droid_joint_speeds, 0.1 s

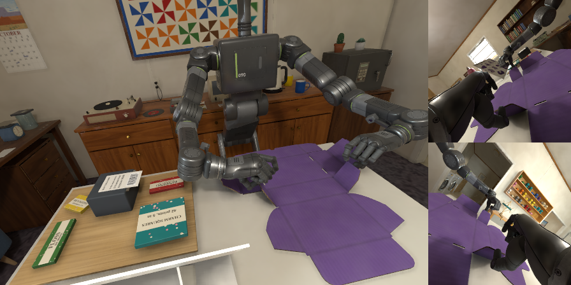R joints 58 20 -30 36 111 -80 -89, 608 -132 71, 10 61 -78, 13 77 62, 27, tips 15 19 106, 16 78 107, 7 44 74, -10 40 66, -21 39 59. L joints 58 17 -24 35 104 -81 -90, 611 124 71, 10 -61 -79, -13 78 -62, 27, tips 16 -19 106, 16 -78 107, 6 -44 74, -10 -40 66, -22 -39 60. Torso joints 340. Base. Camera 1023 -314 458, -87 9 -49, 16 98 -10

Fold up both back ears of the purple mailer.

[-0.07, -0.20, 0.27, -0.28, 0.26, -0.07, -0.37, 0.69, 0.000, 0.000, 0.000, 0.000, 0.000, 0.000, 0.000, 0.000, 0.000, 0.000, 0.000, 0.000, 0.000, 0.000, 0.000, 0.00, -0.20, 0.24, -0.39, 0.24, -0.10, -0.39, 0.70, 0.008, 0.012, 0.012, 0.000, 0.000, 0.000, 0.000, 0.000, 0.000, 0.000, 0.000, 0.000, 0.000, 0.000, 0.000, 0.000, 0.000, 0.000, 0.00]
